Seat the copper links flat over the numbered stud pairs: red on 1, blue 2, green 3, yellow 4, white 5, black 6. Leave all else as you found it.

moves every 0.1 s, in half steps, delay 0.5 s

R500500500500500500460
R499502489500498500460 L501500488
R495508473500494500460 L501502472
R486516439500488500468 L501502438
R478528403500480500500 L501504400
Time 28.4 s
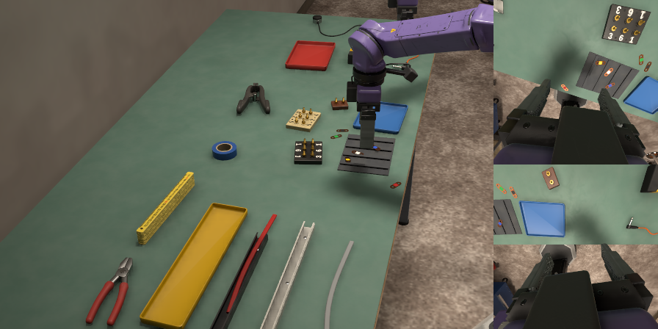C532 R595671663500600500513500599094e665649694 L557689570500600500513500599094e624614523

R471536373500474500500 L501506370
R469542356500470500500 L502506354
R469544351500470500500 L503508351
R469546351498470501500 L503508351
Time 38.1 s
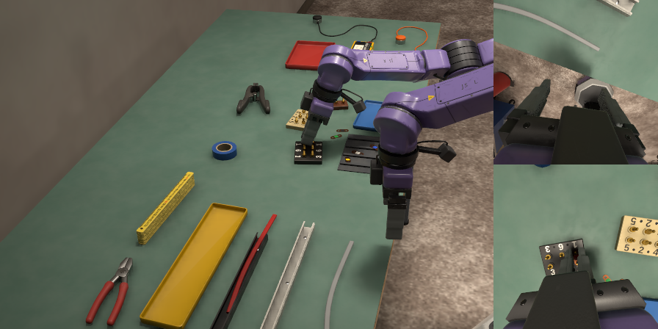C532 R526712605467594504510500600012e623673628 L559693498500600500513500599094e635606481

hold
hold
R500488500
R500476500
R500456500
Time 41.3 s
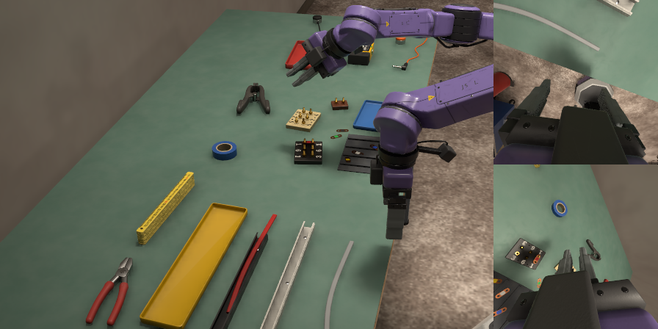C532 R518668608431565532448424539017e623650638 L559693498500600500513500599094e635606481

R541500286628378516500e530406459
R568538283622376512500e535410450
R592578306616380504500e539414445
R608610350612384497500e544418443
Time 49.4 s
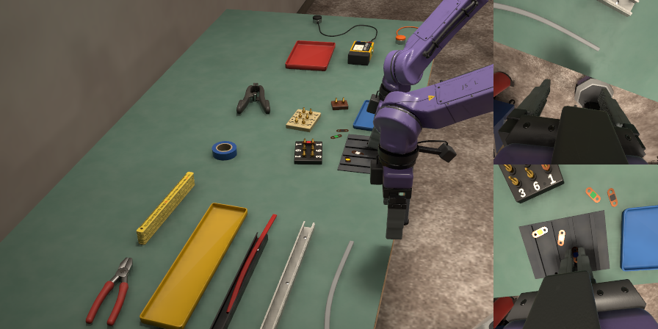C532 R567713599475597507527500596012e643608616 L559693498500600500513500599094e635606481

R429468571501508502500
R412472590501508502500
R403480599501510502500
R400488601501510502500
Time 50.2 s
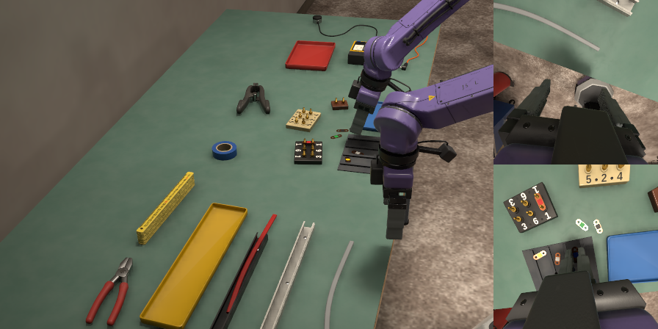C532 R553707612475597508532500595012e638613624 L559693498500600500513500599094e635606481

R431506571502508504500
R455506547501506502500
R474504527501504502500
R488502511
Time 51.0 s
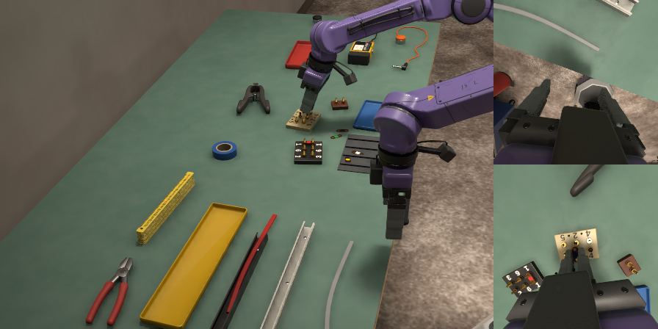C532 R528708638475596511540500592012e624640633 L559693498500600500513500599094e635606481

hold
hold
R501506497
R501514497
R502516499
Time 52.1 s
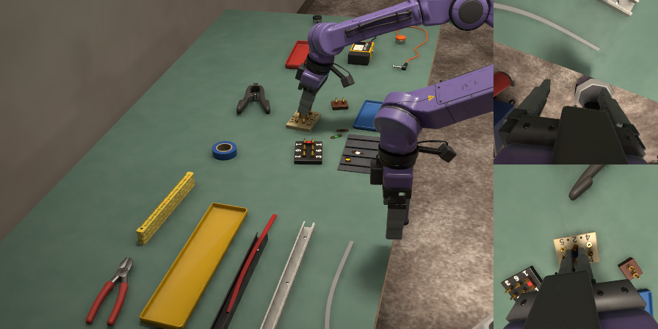C532 R527709638475596512541500591012e624642633 L559693498500600500513500599094e635606481

R500512500
hold
hold
hold
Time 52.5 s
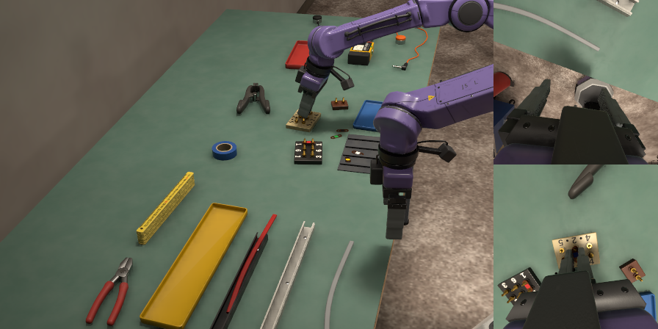C532 R527711638475596512541500591012e623643633 L559693498500600500513500599094e635606481

hold
R500500500500500500510
R500500500500500500505
hold
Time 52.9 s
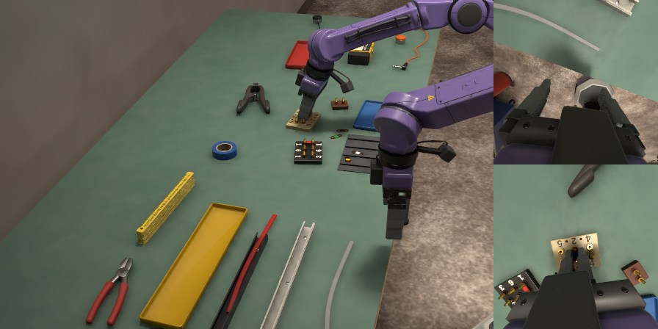C532 R527713638475596512541500591012e623644633 L559693498500600500513500599094e635606481

hold
hold
hold
R504488498
R506476499
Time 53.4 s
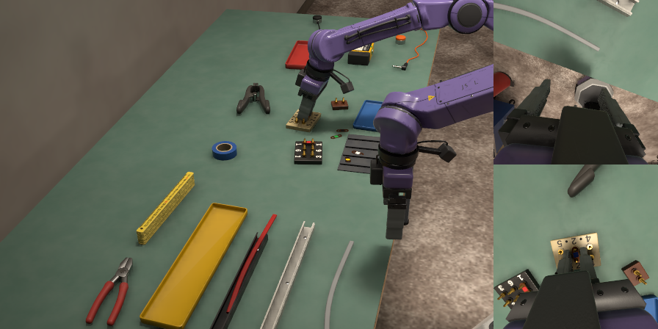C532 R527713638475596512541500591017e623644633 L559693498500600500513500599094e635606481

R508460498
R510454497
R512464489498492496500
R517480480497484495505
R529496464496466488500
R541502449496452484500
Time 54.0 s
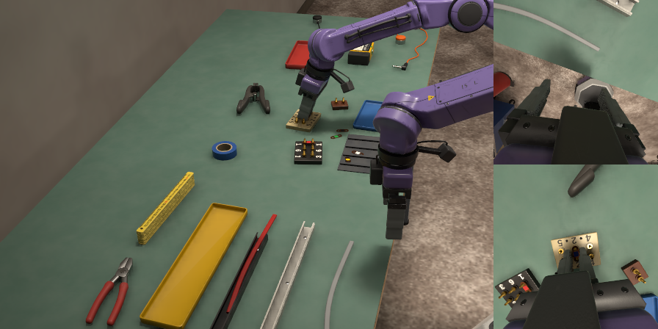C532 R527711638474596512541500591017e624641633 L559693498500600500513500599094e635606481

R549506438496440480500
R553508433497436477500e506488511
R553514433499434476500
R550520437500434475500
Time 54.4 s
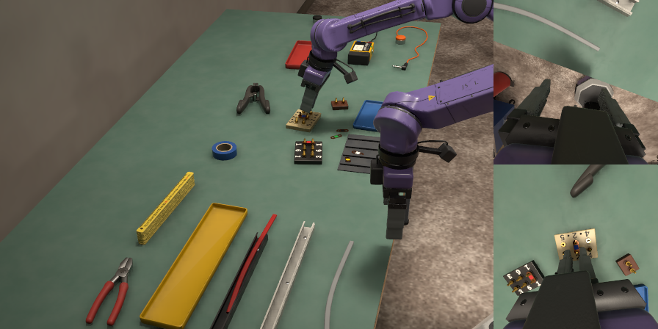C532 R529706636475596510536500593022e625636633 L559693498500600500513500599094e635606481

R542524446502438478500
R534526457503444480500
R522522473503456485500
R512516485503470489500
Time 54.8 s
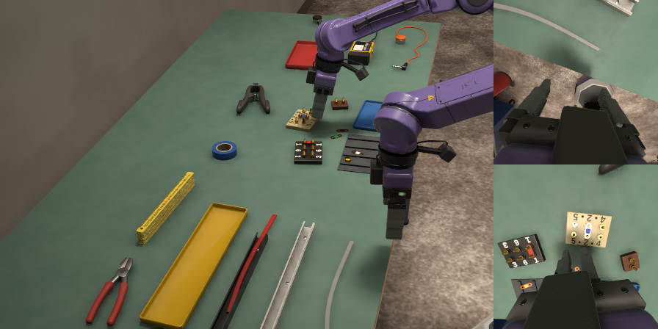C532 R537707626484599502505499600022e627633635 L559693498500600500513500599094e635606481

R506508494501484493500
hold
hold
R500500500500500500500
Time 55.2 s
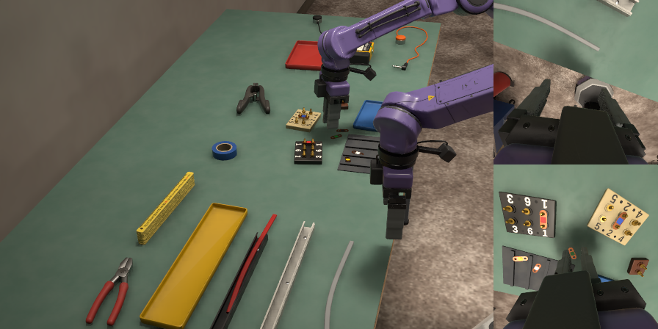C532 R544711618496600500471499596022e626635633 L559693498500600500513500599094e635606481

hold
hold
hold
R501512502500500500496
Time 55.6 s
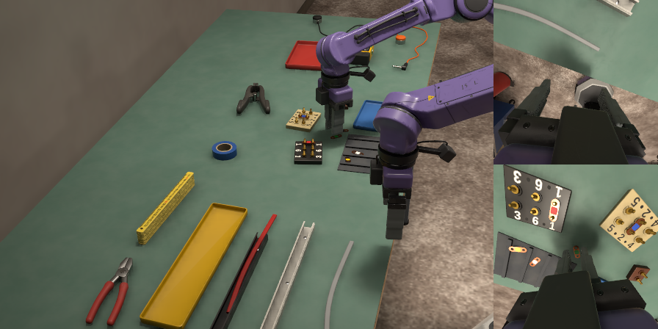C532 R545712616500600500461500592022e625638632 L559693498500600500513500599094e635606481

R502522504
R502528504
R501526502
R500522500
R500516500
R500510500
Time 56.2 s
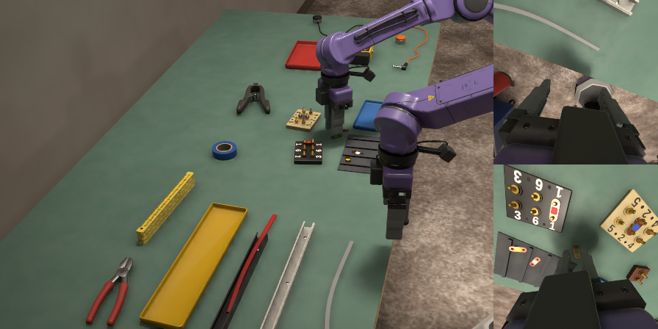C532 R545713617500600500461500592018e625638632 L559693498500600500513500599094e635606481

R500504500500500500492
hold
hold
hold
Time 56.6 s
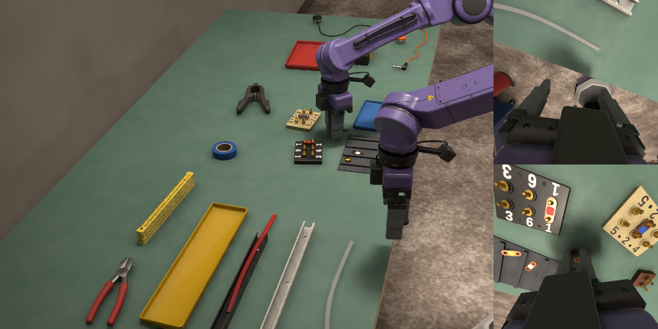C532 R545717617500600500461500592018e624640632 L559693498500600500513500599094e635606481

R500504500499500503500
R500502500495500512500
R500500500490502524500
R500500500486502537500
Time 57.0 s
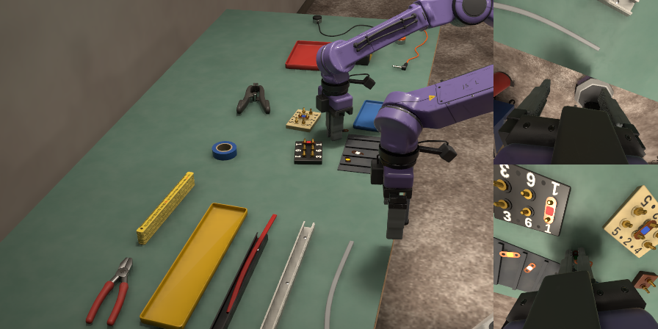C532 R545717617500600500461500592012e624640632 L559693498500600500513500599094e635606481

R501498502481500546500
R504498503478500552500
R504498503477498555500
R504498503477498555500
R505498502480498551500
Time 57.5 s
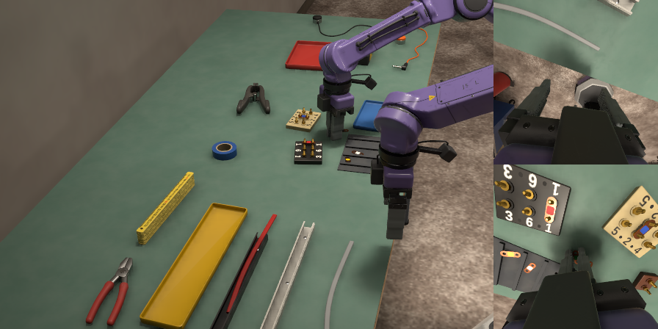C532 R545717617493600497462500592012e627633636 L559693497500600500513500599094e635606481

R504498500485500535500
R504498500491500518500
R502492499
R500488500
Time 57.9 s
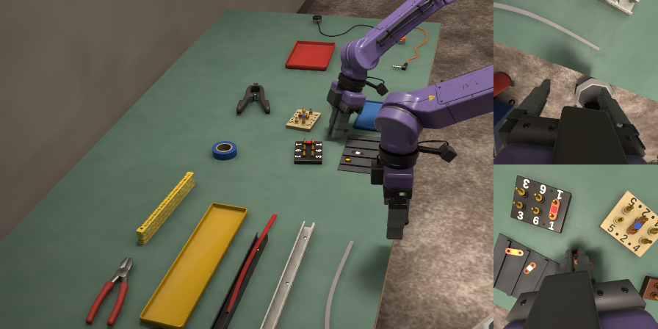C532 R545716617464592486462500592012e634621646 L559693497500600500513500599094e635606481

R500486500500500500500
hold
hold
hold
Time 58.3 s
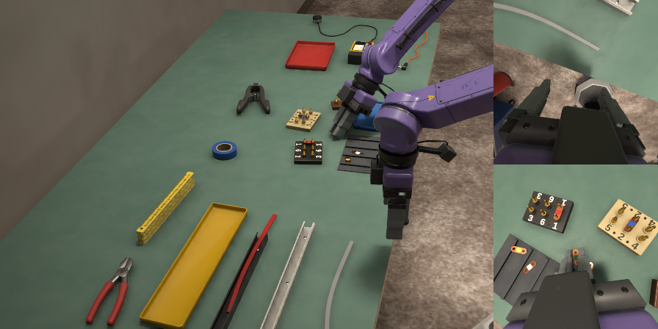C532 R545715617447582478461500592012e637618649 L559693498500600500513500599094e635606481

hold
R491488491501506497500
R482474478502514495500
R458462450503526489500
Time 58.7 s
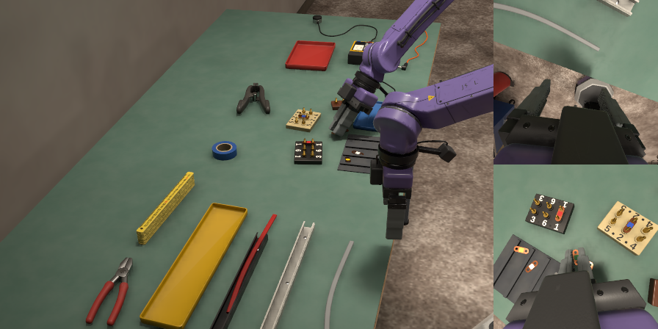C532 R546714617447582478461500592012e638618649 L559693498500600500513500599094e635606481

R438460422505538484500
R419468398505548479500
R413478388504550478500
R424490395502548478500
R441496414501544481500
